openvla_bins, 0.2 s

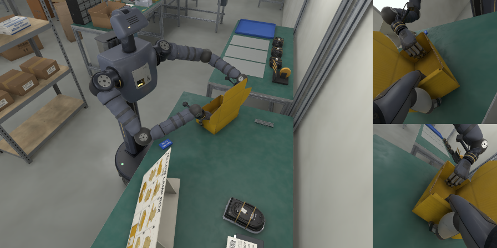R 113 2 1351, 0 69 72, 71 -50 49, 12, tips 16 35 122, 20 60 123, 4 63 123, -12 65 120, -27 66 110. L 282 -106 1465, 1 69 73, 68 -54 49, 10, tips 15 -34 124, 20 -56 123, 4 -61 124, -13 -67 121, -27 -59 109. Base. Camera 1797, 2 -69 -72

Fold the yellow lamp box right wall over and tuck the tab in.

127 134 135 128 128 128 0 129 132 126 129 127 128 128 127 128 128 128 128 128 127 129 128 128 128 128 128 128 0 128 128 128 128 128 128 128 128 128 128 128 128 128 128 128 128 128 128
